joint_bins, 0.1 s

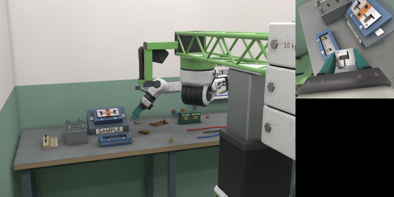R joints 49 87 -99 96 -72 46 -35, 852 139 953, 20 62 -76, 95 -31 0, 56. Torso joints 378. Base. Camera -884 575 1455, 93 -28 -22, -29 -96 -1

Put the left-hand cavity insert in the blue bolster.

119 127 128 128 127 127 129 108 128 128 128 128
